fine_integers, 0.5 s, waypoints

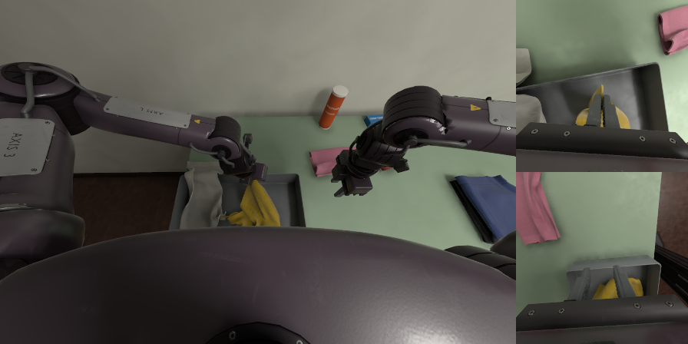R 324 -242 251, 0 0 -100, -100 -1 0, 36. L 400 8 174, 26 -22 -94, -26 -95 15, 3. Base. Head 0 62. Camera 120 -1 736, 47 0 -88, 0 -100 0
32400,-24188,25110,-22291,22108,29,3603,39959,784,17445,28962,-3553,4351,326,0,0,0,8,10822

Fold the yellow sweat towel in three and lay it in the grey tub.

32394,-24246,25091,-22289,22109,29,3603,39979,742,17811,28955,-3489,4333,1,6,-20,1,-99,10822
